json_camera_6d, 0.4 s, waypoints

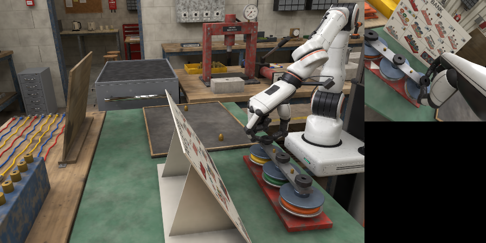R 269 64 912, 2 92 38, -97 12 -22, 17, tips 24 39 154, 24 94 156, 9 61 102, -14 57 91, -30 56 82. Base. Camera 501, -3 -93 -37
{"arm": {"position": [0.269, 0.064, 0.912], "rotation": [0.246, 0.365, -0.898, -0.969, 0.116, -0.218], "gripper": 0.017, "thumb": [0.024, 0.039, 0.154], "index": [0.024, 0.094, 0.156], "middle": [0.009, 0.061, 0.102], "ring": [-0.014, 0.057, 0.091], "little": [-0.030, 0.056, 0.082]}, "base": [0.000, 0.000, 0.000]}

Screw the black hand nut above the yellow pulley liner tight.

{"arm": {"position": [0.269, 0.064, 0.911], "rotation": [-0.088, 0.382, -0.920, -0.996, -0.008, 0.092], "gripper": 0.002, "thumb": [0.026, 0.058, 0.148], "index": [0.027, 0.076, 0.148], "middle": [0.009, 0.061, 0.095], "ring": [-0.014, 0.058, 0.084], "little": [-0.029, 0.057, 0.077]}, "base": [0.000, 0.000, 0.000]}
